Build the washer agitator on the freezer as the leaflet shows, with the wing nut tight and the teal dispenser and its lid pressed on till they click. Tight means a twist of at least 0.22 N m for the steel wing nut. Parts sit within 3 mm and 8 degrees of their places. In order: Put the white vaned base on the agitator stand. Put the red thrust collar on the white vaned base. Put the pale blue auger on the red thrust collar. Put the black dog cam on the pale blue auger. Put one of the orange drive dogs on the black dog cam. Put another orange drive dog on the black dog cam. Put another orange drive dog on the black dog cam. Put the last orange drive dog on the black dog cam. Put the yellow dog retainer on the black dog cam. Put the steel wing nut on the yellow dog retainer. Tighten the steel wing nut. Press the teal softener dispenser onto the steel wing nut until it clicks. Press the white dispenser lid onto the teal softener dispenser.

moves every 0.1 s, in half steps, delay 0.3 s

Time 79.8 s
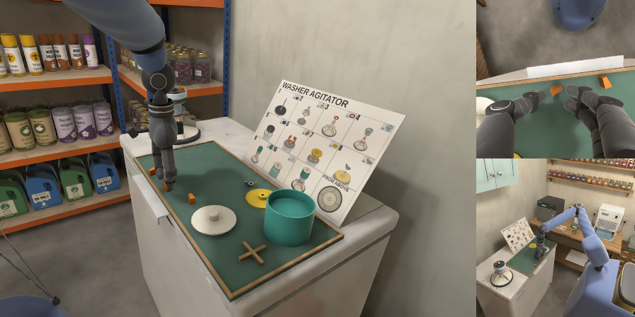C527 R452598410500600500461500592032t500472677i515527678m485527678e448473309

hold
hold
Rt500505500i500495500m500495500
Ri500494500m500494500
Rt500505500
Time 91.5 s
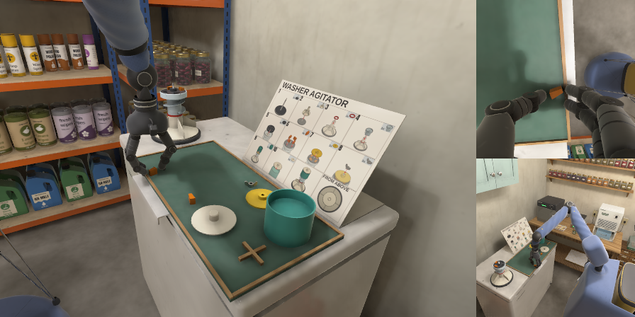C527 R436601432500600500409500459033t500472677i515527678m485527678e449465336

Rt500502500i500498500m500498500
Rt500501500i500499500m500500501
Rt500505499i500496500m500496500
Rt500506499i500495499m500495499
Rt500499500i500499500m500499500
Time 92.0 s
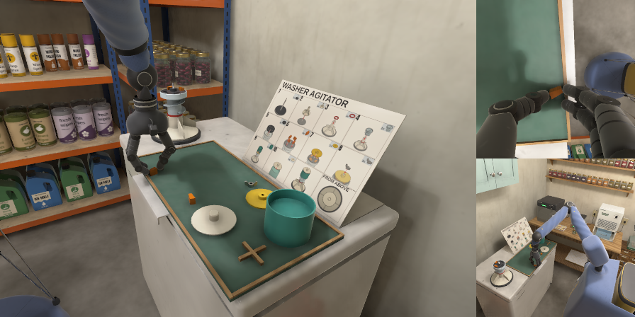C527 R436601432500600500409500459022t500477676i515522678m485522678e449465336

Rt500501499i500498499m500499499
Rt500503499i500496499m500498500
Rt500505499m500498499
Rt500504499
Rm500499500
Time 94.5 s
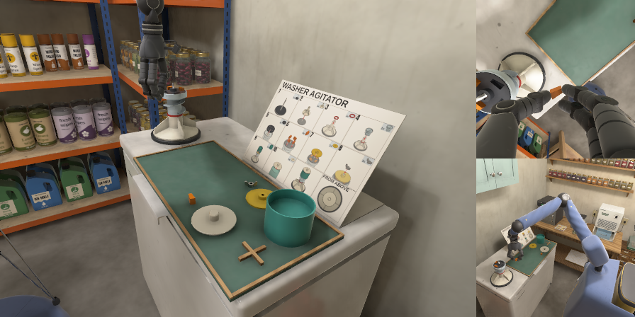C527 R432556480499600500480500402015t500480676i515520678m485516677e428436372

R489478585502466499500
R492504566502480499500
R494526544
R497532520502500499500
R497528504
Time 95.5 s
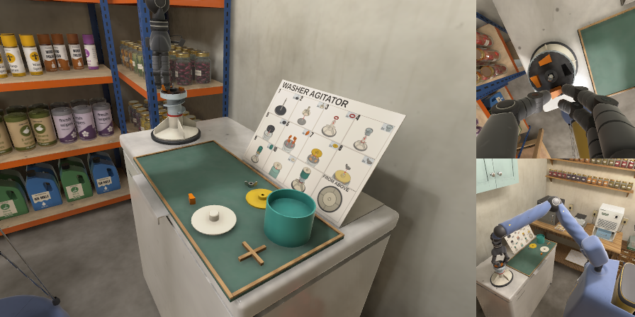C527 R430555509499600500516500401015t500480676i515520678m485515677e416437401

R498498501506502503500
R499498498510502506500
R501500497511500508500
R499500498507500505500
R496502502
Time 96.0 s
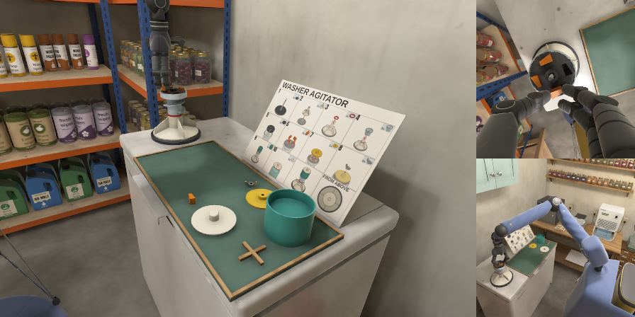C527 R430555509498600503516504401015t500480676i515520678m485515677e418438398

R495502503
R496502500
R499500498
R501500497
R501498497
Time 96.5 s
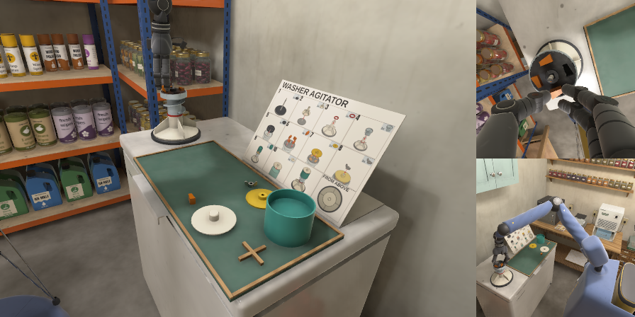C527 R430556509495600508515508402015t500480676i515520678m485515677e423440393

R499498498499500498500
R496500500496500497500
R495502503494500497500
R494502506493500495500
R494500506494502494500
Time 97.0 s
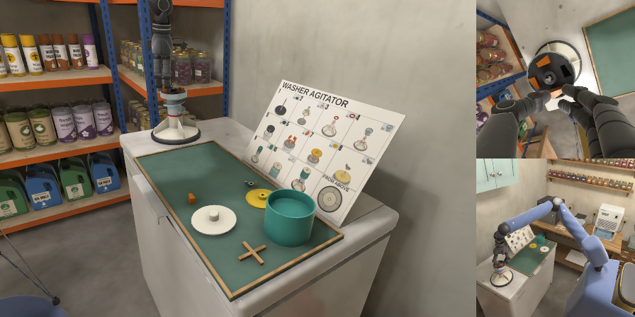C527 R431557508495600507515508402015t500480676i515520678m485515677e423440393

R495498503495502496500
hold
hold
hold
Rt500502500i500495498
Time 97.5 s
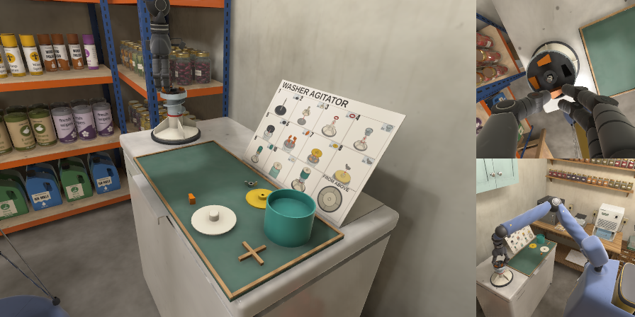C527 R430557509499600502515502401015t500480676i515520678m485515677e419439399

Rt500501500i500498499
Rt500499500i500501500m500501500
Rt500498499i500503500m500503500
Rt500497499i500504500m500504500
Rt500496500i500504500m500505500
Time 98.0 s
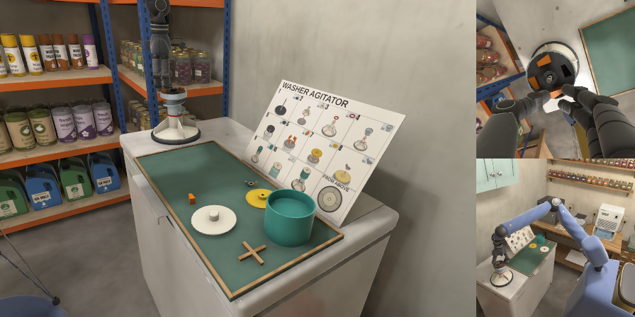C527 R430557509499600502515502401016t500479677i515520678m485515677e419439399

Rm500506500
Rm500505501
Rt500498500m500504501
hold
hold
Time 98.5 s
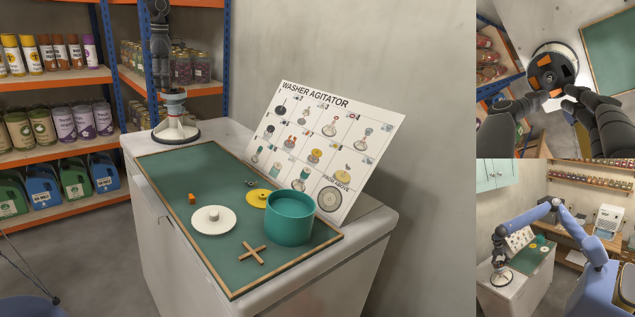C527 R430557509499600502515502401025t500475676i515525678m485521677e419439399

R497472499t500497501i500502500m500503501
R498448496
R505450479500496500500t500498500m500503500
R513470457500492500500e499478464
R524496430500490500500
R529516411500486500500
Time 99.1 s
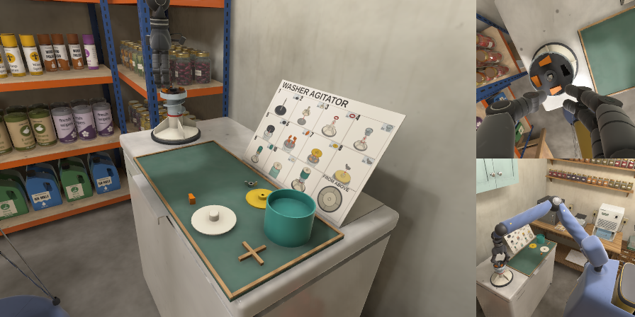C527 R431552508499600502515502401031t500472677i515527678m485526678e417436398

R534526407499484498500
R534528407497486499500
R530530409497486499500e522504431
R530532409497486499500e535518426
R532532408500486500500e546534421
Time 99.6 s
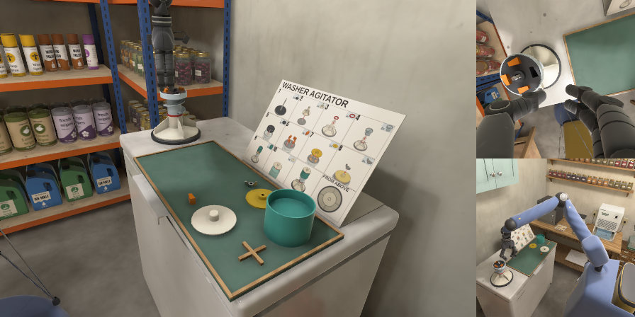C527 R438552488499600502526503403033t500471676i515527678m485527678e422432379

R534534407500486500500e551546418
R532536408497486499500e547550420
R532536408497486499500e546554421
R531536410497486499500e540554419
R531536410499486498500e530548420
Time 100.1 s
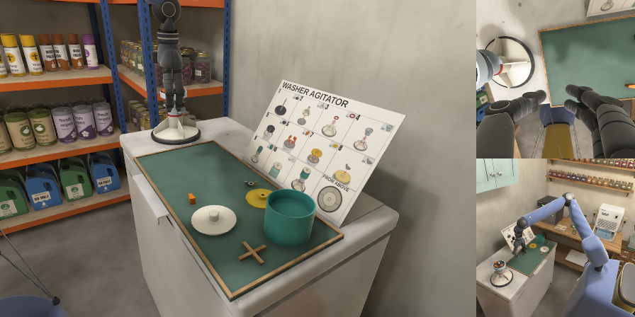C527 R448562462499600502539502408033t500471676i515527678m485527678e432438356

R530538409499486498500e531558415
R530538409497486499500e526556418
R533540409497486499500
R533540409499486498500
R529540411499484498500
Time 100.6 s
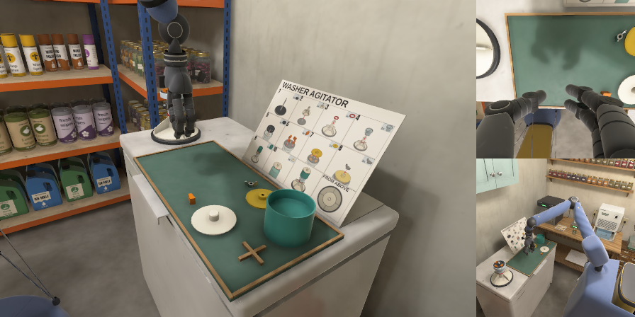C527 R457573436499600502551502414033t500471676i515527678m485527678e442453331

R529540411496486497500e511558424
R529538419498488496500e509562429
R525538429499492498500e501546438
R516528450499496498500e500530462
R508520468e500518479
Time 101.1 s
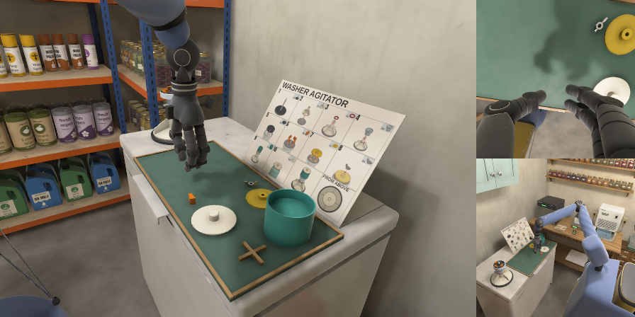C527 R467585411500600501563501423033t500471676i515527678m485527678e444465309

R502510487
hold
hold
hold
R494508501
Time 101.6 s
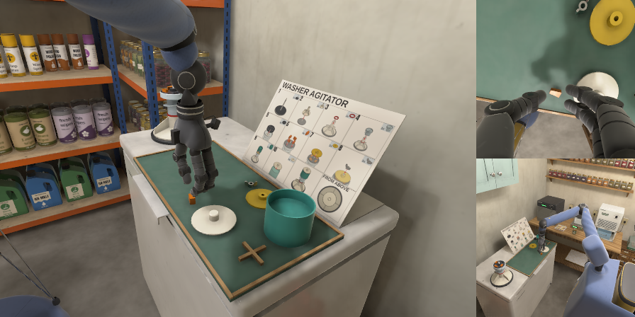C527 R471593398500600501567500425033t500471676i515527678m485527678e444472298

R493522504500498500500
R495530503
R496528502
R496518502500500500500
R496508502
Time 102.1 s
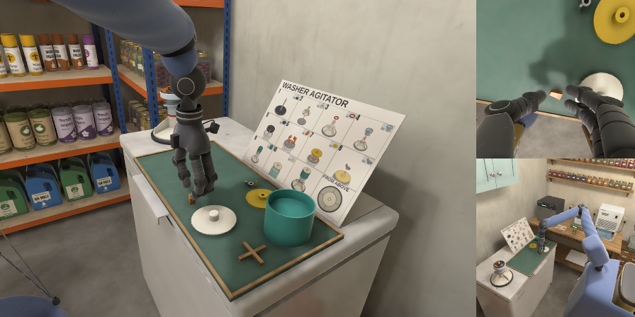C527 R471597398500600500567500426033t500471676i515527678m485527678e445473299

R496502502
hold
hold
R497496499t500503500i500495500m500496500
Rt500511500i500489500m500489500
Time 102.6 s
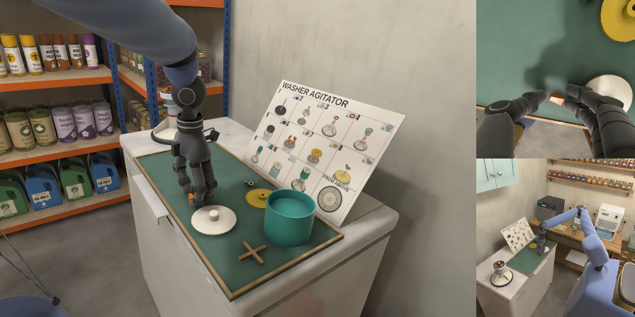C527 R471601399500600500567500426033t500471676i515527678m485527678e446476300

Rt500502499i500497499m500498499
Rt500501500i500497500m500498500
Rt500500501i500499500m500499500
Rt500505500i500496500m500496500
Rt500502500i500497500m500498500
Ri500499500
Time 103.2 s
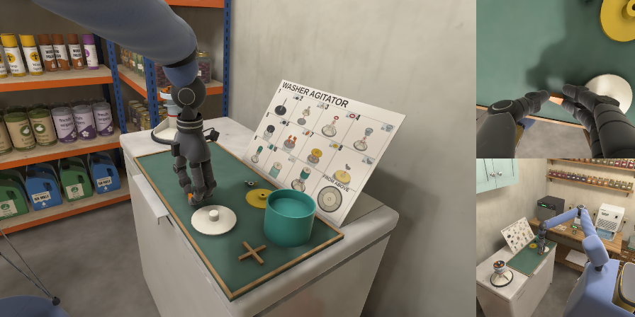C527 R471601398500600500567500426023t500476676i515521678m485522678e446476300

Rt500503499i500498499m500497499
Rt500505499i500497499
Rm500496499
Rt500504499
Ri500498500m500495499
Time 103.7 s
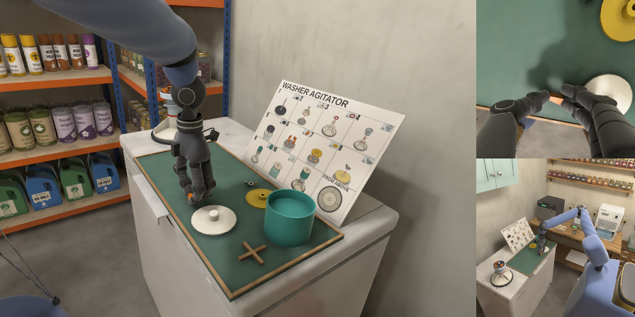C527 R471601398500600500567500426017t500479676i515518678m485520678e446476300

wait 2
R496474509500504500500t500504499m500494499
R493450520500510500500
R486438546500520500500e498468533
R479438570500530500500
R478440585498532501500
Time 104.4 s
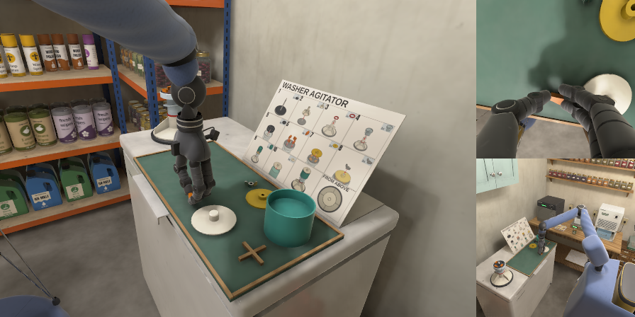C527 R471599399500600500566500425014t500480676i515514677m485520678e446475300

R477444588498532501500
R475446589500534500500e504472575
R474450587500534500500i500499500m500493498e502474574
R475450589500532500500e502478574
R476450590500532500500e501480577
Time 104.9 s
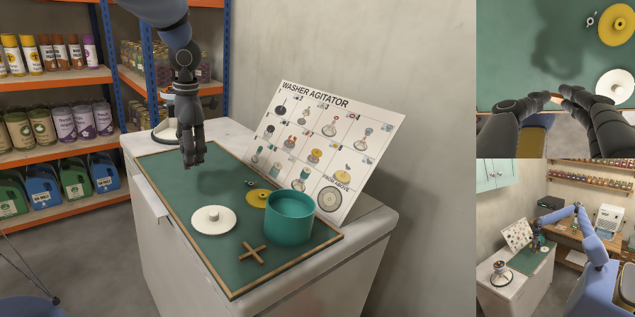C527 R466583418500600500544500410014t500480676i515514677m485520679e446466316

R477452592500532500500e499482578
R474454591501532502500e495480578
R473454592503534501500e477460583
R474456591502534499500e473460585
R474456591500532500500e482480585
